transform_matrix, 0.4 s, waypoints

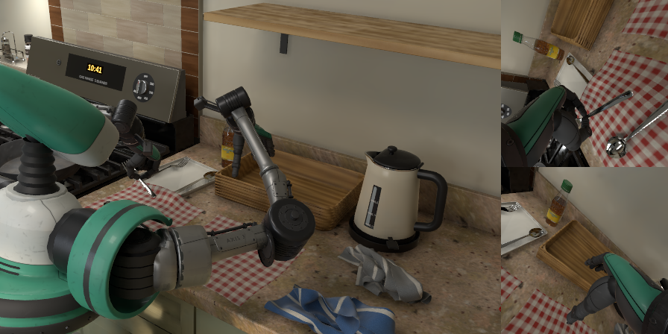R 585 -145 1076, 0 0 -100, 100 0 0, 96, tips 15 -12 123, 21 106 124, 4 106 125, -13 107 122, -28 104 102. L 498 138 992, -10 36 -93, -94 28 21, 0, tips 18 -36 107, 19 -52 108, 7 -44 66, -10 -42 59, -22 -41 53. Base. Camera -503 -729 1638, 80 42 -42, 48 -87 4
right matrix: 0.000 1.000 0.000 0.585 1.000 0.000 0.000 -0.145 0.000 0.000 -1.000 1.076; gripper: 0.096; thumb: 0.015 -0.012 0.123; index: 0.021 0.106 0.124; middle: 0.004 0.106 0.125; ring: -0.013 0.107 0.122; little: -0.028 0.104 0.102
left matrix: -0.338 -0.936 -0.099 0.498 -0.889 0.283 0.360 0.138 -0.309 0.209 -0.928 0.992; gripper: 0.000; thumb: 0.018 -0.036 0.107; index: 0.019 -0.052 0.108; middle: 0.007 -0.044 0.066; ring: -0.010 -0.042 0.059; little: -0.022 -0.041 0.053
base: 0.000 0.000 0.000

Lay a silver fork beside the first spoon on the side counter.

left matrix: -0.147 -0.967 -0.209 0.471 -0.934 0.066 0.352 0.134 -0.326 0.247 -0.913 0.992; thumb: 0.018 -0.041 0.104; index: 0.019 -0.050 0.107; middle: 0.007 -0.044 0.067; ring: -0.010 -0.042 0.060; little: -0.021 -0.040 0.054
